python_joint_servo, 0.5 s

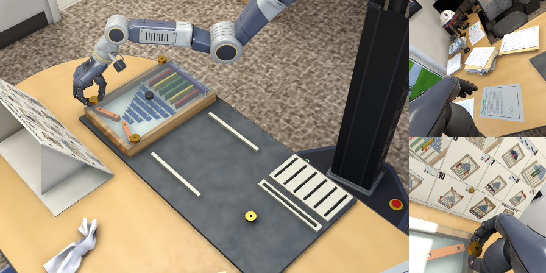R joints 54 45 -1 53 14 -64 -22, 478 -656 69, 0 1 -100, 84 -55 -1, 20, tips 14 29 124, 23 64 125, 6 64 125, -10 41 59, -21 40 53. L joints 74 82 -32 115 83 -115 29, 371 333 414, 0 0 -100, -100 0 0, 96, tips 15 12 123, 21 -106 124, 4 -106 125, -13 -107 122, -28 -104 102. Torso joints 555. Base. Camera 1179 297 1189, -52 -40 -76, -58 82 -4
right.servo_j([0.941, 0.791, -0.015, 0.924, 0.244, -1.115, -0.383])
right.gripper.move(0.020)
right.move_thumb(0.014, 0.029, 0.124)
right.move_index(0.023, 0.064, 0.125)
right.move_middle(0.006, 0.064, 0.125)
right.move_ring(-0.010, 0.041, 0.059)
right.move_little(-0.021, 0.040, 0.053)
left.servo_j([1.288, 1.425, -0.562, 2.011, 1.450, -2.014, 0.502])
left.gripper.move(0.096)
left.move_thumb(0.015, 0.012, 0.123)
left.move_index(0.021, -0.106, 0.124)
left.move_middle(0.004, -0.106, 0.125)
left.move_ring(-0.013, -0.107, 0.122)
left.move_little(-0.028, -0.104, 0.102)
torso.move(0.555)
base.move(0.000, 0.000, 0.000)

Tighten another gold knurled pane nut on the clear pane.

right.servo_j([0.706, 0.857, 0.016, 0.816, -0.515, -1.275, 0.940])
right.gripper.move(0.005)
right.move_thumb(0.018, 0.044, 0.120)
right.move_index(0.022, 0.055, 0.122)
right.move_middle(0.006, 0.057, 0.122)
right.move_ring(-0.011, 0.043, 0.056)
right.move_little(-0.021, 0.041, 0.052)
